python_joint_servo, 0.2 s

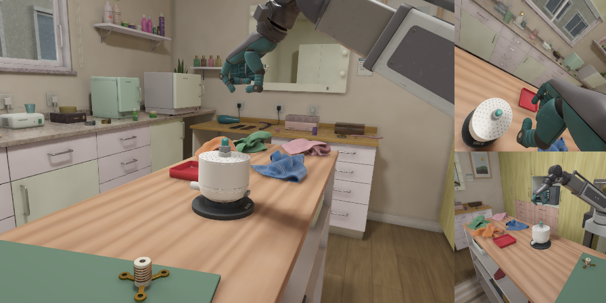R joints 24 119 94 3 -82 -5, 622 -223 260, 0 -1 -100, 95 -30 1, 15, tips 17 24 104, 17 72 105, 7 36 87, -9 31 78, -18 32 70. Torso joints 554. Base. Camera 368 434 284, 39 -90 -22, -92 -40 3
arm.servo_j([0.412, 2.071, 0.094, 0.056, -1.423, -0.095])
arm.gripper.move(0.015)
arm.move_thumb(0.017, 0.024, 0.104)
arm.move_index(0.017, 0.072, 0.105)
arm.move_middle(0.007, 0.036, 0.087)
arm.move_ring(-0.009, 0.031, 0.078)
arm.move_little(-0.018, 0.032, 0.070)
torso.move(0.554)
base.move(0.000, 0.000, 0.000)

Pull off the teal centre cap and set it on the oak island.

arm.servo_j([0.375, 1.999, 0.079, 0.035, -1.349, -0.065])
arm.move_thumb(0.016, 0.025, 0.103)
arm.move_ring(-0.009, 0.031, 0.077)
arm.move_little(-0.018, 0.033, 0.071)
